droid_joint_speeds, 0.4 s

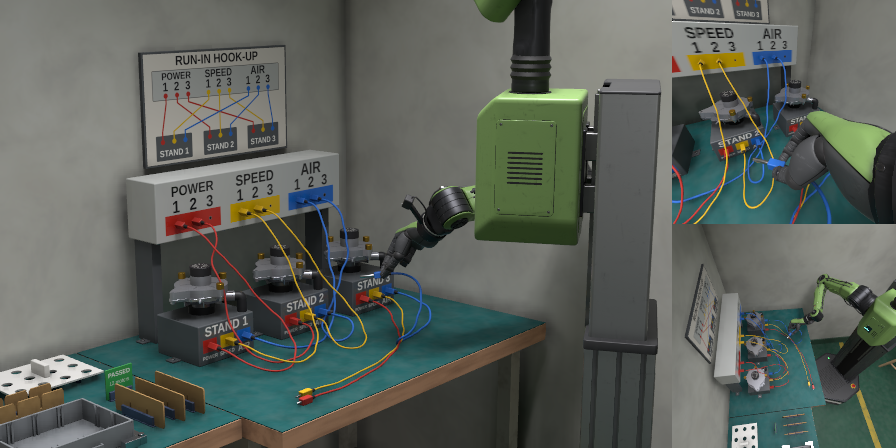R joints -34 64 141 -78 132, 375 -350 162, 51 19 -84, 36 -93 1, 2, tips 17 35 124, 16 58 125, 7 46 62, -10 44 55. Torso joints 714. Base. Camera -130 1764 733, 27 -94 -21, -96 -28 -1

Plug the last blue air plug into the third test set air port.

[0.02, -0.02, 0.00, -0.01, -0.03, 1.00, -0.003, -0.002, 0.000, 0.000, 0.000, 0.000, 0.000, 0.000, 0.000, 0.000, 0.000, 0.000, 0.000, 0.001, 0.000, -0.087]
